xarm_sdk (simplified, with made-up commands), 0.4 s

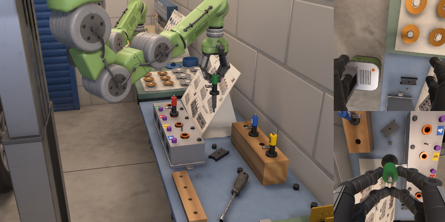R 515 88 265, 0 0 -100, -100 0 0, 15, tips 18 -14 147, 18 17 147, -18 5 143, -18 -5 143. L 300 582 198, 0 0 -100, 100 9 0, 126, tips 18 74 147, 18 -74 147, -18 -74 147, -18 74 147. Base. Camera 131 -1096 682, 16 90 -41, 98 -18 -2
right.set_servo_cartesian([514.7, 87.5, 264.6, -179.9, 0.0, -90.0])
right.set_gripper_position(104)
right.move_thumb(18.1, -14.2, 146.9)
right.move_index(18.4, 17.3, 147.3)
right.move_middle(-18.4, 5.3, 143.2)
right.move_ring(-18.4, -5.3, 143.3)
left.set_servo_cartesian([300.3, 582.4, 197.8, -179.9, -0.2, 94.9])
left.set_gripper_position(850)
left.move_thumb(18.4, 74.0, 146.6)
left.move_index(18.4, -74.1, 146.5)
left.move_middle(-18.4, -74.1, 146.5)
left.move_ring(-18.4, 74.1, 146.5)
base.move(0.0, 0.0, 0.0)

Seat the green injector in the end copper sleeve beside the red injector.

right.set_servo_cartesian([461.3, 174.5, 256.1, -180.1, 0.2, -90.0])
right.set_gripper_position(3)
right.move_thumb(18.1, 5.1, 138.1)
right.move_index(18.4, -10.4, 134.5)
right.move_middle(-18.4, -10.1, 134.9)
right.move_ring(-18.4, 10.0, 135.0)
left.set_servo_cartesian([299.8, 582.6, 197.7, -179.9, -0.1, 94.9])
